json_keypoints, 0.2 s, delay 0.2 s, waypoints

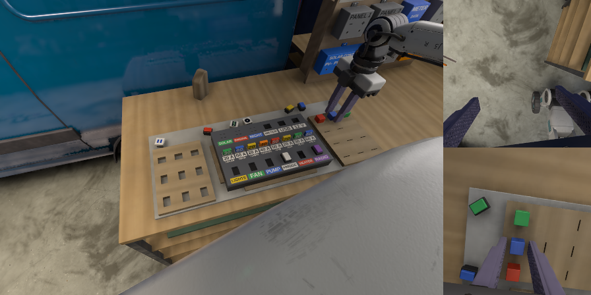R 386 -590 42, 0 0 -100, -98 21 0, 36. L 349 400 276, 0 0 -100, 20 -98 0, 128. Base. Head -28 53. Camera 135 -35 504, 53 -28 -80, -47 -88 0
{"right": {"points": [386.9, -590.1, 161.7, 413.9, -595.9, 41.6, 359.1, -584.1, 41.8]}, "left": {"points": [349.8, 400.1, 395.8, 364.4, 327.5, 275.9, 334.3, 472.4, 275.8]}, "base": [0.0, 0.0, 0.000], "head": [-0.487, 0.934]}

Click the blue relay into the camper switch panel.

{"right": {"points": [386.6, -589.6, 159.1, 396.1, -592.4, 39.1, 376.4, -588.2, 39.1]}, "left": {"points": [349.1, 400.3, 395.7, 364.2, 327.6, 275.9, 334.5, 472.6, 275.6]}, "head": [-0.502, 0.926]}
